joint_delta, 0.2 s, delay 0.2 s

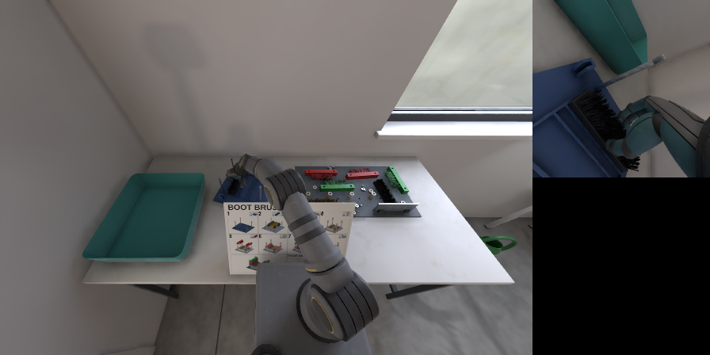R joints -27 63 -2 63 42 25 -83, 592 313 45, 23 -12 -97, 32 95 -4, 25, tips 12 21 104, 20 58 105, 5 59 105. Torso joints 580. Base. Head 0 50. Camera 17 159 748, 64 0 -77, 0 -100 0

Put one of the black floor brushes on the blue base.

R536492547529521472446499t500500500i500500500m500500500 B500500500
